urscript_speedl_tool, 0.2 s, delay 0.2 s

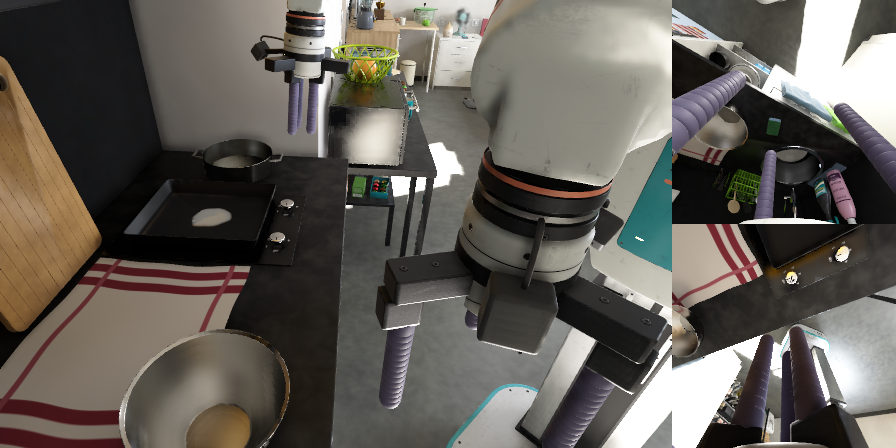R -59 274 719, -7 100 -4, -36 1 93, 24. L 113 275 195, 0 100 0, 67 0 -74, 116. Camera 570, 1 56 83, 100 -3 0

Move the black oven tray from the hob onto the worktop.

speedl(in_tool([0.026, 0.105, 0.119, -0.03, 0.19, 0.70]), a=5) # right
rq_move(201) # right
speedl(in_tool([0.000, 0.000, 0.000, 0.00, 0.00, 0.00]), a=5) # left
rq_move(0) # left
